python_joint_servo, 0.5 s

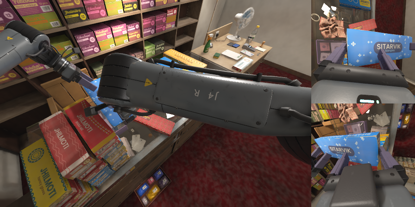R joints 123 -6 -101 83 -57 16 -133, 483 199 411, 28 36 -89, -55 -70 -45, 94. L joints 121 42 -132 52 -69 64 -117, 619 397 404, 14 -58 -81, -71 -62 32, 94. Torso joints 485. Base. Camera 235 13 794, 63 11 -77, 17 -99 0
right.servo_j([2.139, -0.104, -1.765, 1.450, -1.003, 0.274, -2.327])
right.gripper.move(0.094)
left.servo_j([2.107, 0.739, -2.305, 0.901, -1.200, 1.111, -2.042])
left.gripper.move(0.094)
torso.move(0.485)
base.move(0.000, 0.000, 0.000)

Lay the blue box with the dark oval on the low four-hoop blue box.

right.servo_j([2.137, -0.099, -1.763, 1.454, -0.993, 0.260, -2.325])
left.servo_j([2.105, 0.733, -2.309, 0.898, -1.200, 1.128, -2.045])
base.move(0.109, -0.090, -0.004)
